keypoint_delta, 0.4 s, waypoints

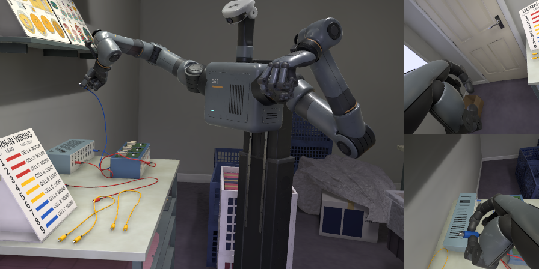R -480 103 1737, -69 73 -3, 15 18 97, 0, tips 16 35 107, 25 55 109, 6 45 63, -14 43 56. L 188 70 1059, -17 98 -11, 80 20 56, 10, tips 18 -28 107, 26 -65 109, 6 -44 75, -13 -40 67. Base. Camera 1307, 1 16 99, 100 -4 0

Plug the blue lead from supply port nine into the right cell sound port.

R501485494499495485495495486t502506498i499494496m500500500r500500500 L500500500504501503497499498t500500499i500499500m500500500r500499500 B500500500
